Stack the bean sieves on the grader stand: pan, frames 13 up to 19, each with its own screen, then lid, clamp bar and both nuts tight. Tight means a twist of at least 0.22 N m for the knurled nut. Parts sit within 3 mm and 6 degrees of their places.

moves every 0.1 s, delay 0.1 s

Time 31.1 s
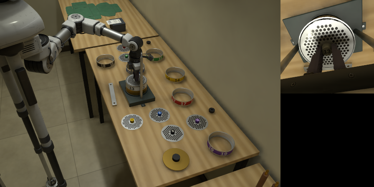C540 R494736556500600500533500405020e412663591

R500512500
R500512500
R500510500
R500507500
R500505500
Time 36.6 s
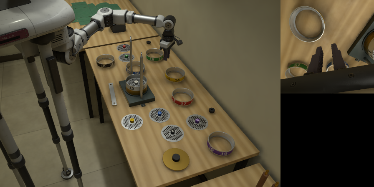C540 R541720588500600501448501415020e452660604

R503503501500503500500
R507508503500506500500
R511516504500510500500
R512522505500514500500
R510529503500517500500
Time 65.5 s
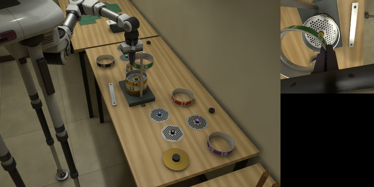C540 R487709554500600501406500466002e415644608

R486520494
R494509498
hold
hold
R500504500
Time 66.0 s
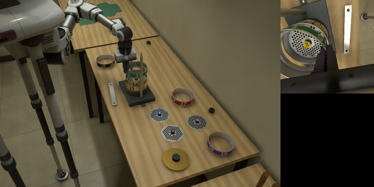C540 R480719551499600500406499467002e412648609

R500509500
R500512500
R500511499
R499510500
R500509500
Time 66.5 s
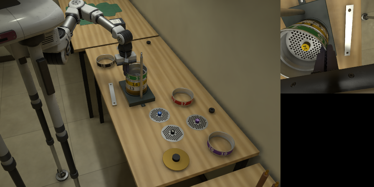C540 R480724551499600500406499467002e413650610

R500507500
R500505500
R500502500
hold
hold
R500501500500500500518
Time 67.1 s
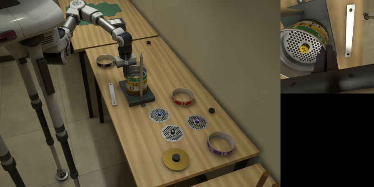C540 R480726551500600500406500467002e413651610

hold
hold
hold
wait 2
R500495500
R500486500
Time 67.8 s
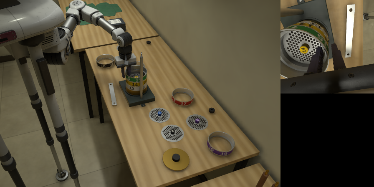C540 R480726551500600500406500467020e413651610

R499477501500499500500
R496470502500497500500
R491468507500492500500
R484469513500487500500
R476474522500483501500
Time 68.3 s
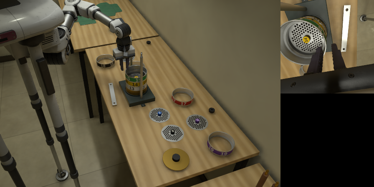C540 R478713553500600500408500460020e409645609

R471481529500481501500
R469490536500481500516
R470500542500481500500
R474509546500481500500
R480516548500481500500
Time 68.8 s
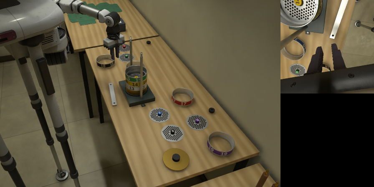C540 R464707571500600500427500432021e383642607

R487520549500481500500
R493524550501481501500
R498526549501481501500
R503527549501481500500
R506526549500481500500
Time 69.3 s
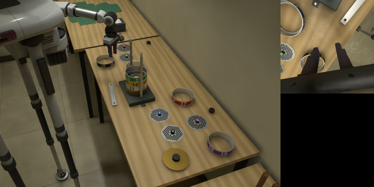C540 R459719596499600500454500411036e370648606

R508525548500481500500
R510524548501481500500
R512524549501481500500
R514523549501481500500
R516521549501481499500
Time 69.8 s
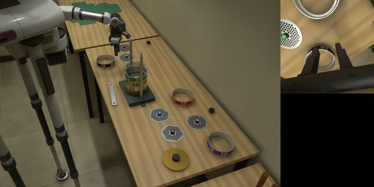C540 R464731621499600500486500401036e376655609

R517520549501481499500
R517520549501481500500e529519507
R517519548501481500500e531520506
R517517545501482500500
R515513537500485499500
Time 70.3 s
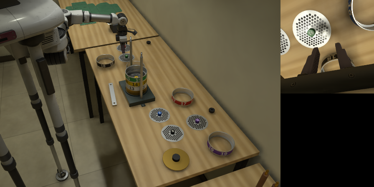C540 R473741647499600501520501402036e389665612

R511508526500490499500
R507504515501495499500
R504502506501498500500
hold
hold
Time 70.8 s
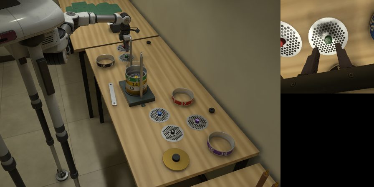C540 R477745656499600501533501406036e399669613

hold
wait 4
R499509499
R499518498
R499524498
R500524499
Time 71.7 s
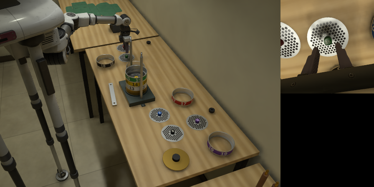C540 R476748656499600501533502405036e399671613

R499522499
R500518500
R500512500
R500507500
hold
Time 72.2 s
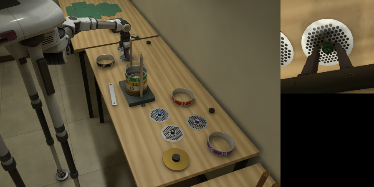C540 R476758656499600501533501405036e400676613

R500501500
R500500500500500500464
hold
hold
hold
hold
